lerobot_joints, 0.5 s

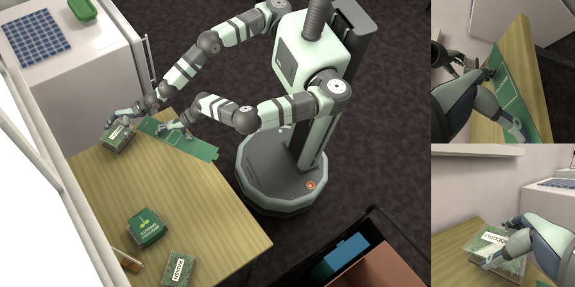R joints 95 -10 14 41 20 8 63, 782 -81 82, 60 50 -63, 64 -77 -1, 81, tips 13 -11 103, 17 83 106, 3 83 106, -11 83 102. L joints 92 2 63 79 45 32 -59, 569 -27 -4, 21 27 -94, -81 59 -1, 81, tips 13 32 89, 18 -111 89, 3 -111 90, -11 -111 88. Torso joints 682. Base. Camera 701 790 1297, -18 -48 -86, -94 35 0
{"right_j1.pos": 95.3, "right_j2.pos": -9.6, "right_j3.pos": 14.5, "right_j4.pos": 41.2, "right_j5.pos": 20.0, "right_j6.pos": 7.9, "right_j7.pos": 62.8, "right_grip.pos": 100, "right_thumb_x.pos": 12.6, "right_thumb_y.pos": -11.0, "right_thumb_z.pos": 103.1, "right_index_x.pos": 17.3, "right_index_y.pos": 83.1, "right_index_z.pos": 106.1, "right_middle_x.pos": 2.7, "right_middle_y.pos": 82.7, "right_middle_z.pos": 105.9, "right_ring_x.pos": -10.5, "right_ring_y.pos": 83.5, "right_ring_z.pos": 102.3, "left_j1.pos": 91.5, "left_j2.pos": 2.4, "left_j3.pos": 63.1, "left_j4.pos": 79.3, "left_j5.pos": 45.3, "left_j6.pos": 31.8, "left_j7.pos": -58.9, "left_grip.pos": 100, "left_thumb_x.pos": 12.8, "left_thumb_y.pos": 31.6, "left_thumb_z.pos": 88.7, "left_index_x.pos": 18.1, "left_index_y.pos": -111.5, "left_index_z.pos": 88.7, "left_middle_x.pos": 3.2, "left_middle_y.pos": -110.7, "left_middle_z.pos": 90.5, "left_ring_x.pos": -10.8, "left_ring_y.pos": -111.2, "left_ring_z.pos": 87.5, "t1.pos": 681.8, "forward.pos": 0.0, "left.pos": 0.0, "turn_left.pos": 0.0}

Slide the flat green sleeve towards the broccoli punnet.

{"right_j1.pos": 95.5, "right_j2.pos": -9.6, "right_j3.pos": 14.5, "right_j4.pos": 41.5, "right_j5.pos": 20.0, "right_j6.pos": 8.0, "right_j7.pos": 62.9, "right_grip.pos": 82, "right_thumb_x.pos": 12.1, "right_thumb_y.pos": 1.3, "right_thumb_z.pos": 106.2, "right_index_x.pos": 17.6, "right_index_y.pos": 77.1, "right_index_z.pos": 107.9, "right_middle_x.pos": 3.0, "right_middle_y.pos": 76.7, "right_middle_z.pos": 106.2, "right_ring_x.pos": -10.5, "right_ring_y.pos": 82.4, "right_ring_z.pos": 102.5, "left_j1.pos": 92.3, "left_j2.pos": 2.3, "left_j3.pos": 63.6, "left_j4.pos": 80.2, "left_j5.pos": 46.7, "left_j6.pos": 31.5, "left_j7.pos": -57.9, "left_grip.pos": 100, "left_thumb_x.pos": 17.6, "left_thumb_y.pos": 31.4, "left_thumb_z.pos": 89.5, "left_index_x.pos": 21.4, "left_index_y.pos": -106.5, "left_index_z.pos": 92.4, "left_middle_x.pos": 3.3, "left_middle_y.pos": -110.6, "left_middle_z.pos": 90.4, "left_ring_x.pos": -10.6, "left_ring_y.pos": -110.9, "left_ring_z.pos": 88.0, "t1.pos": 681.5, "forward.pos": 0.0, "left.pos": 0.0, "turn_left.pos": 0.0}
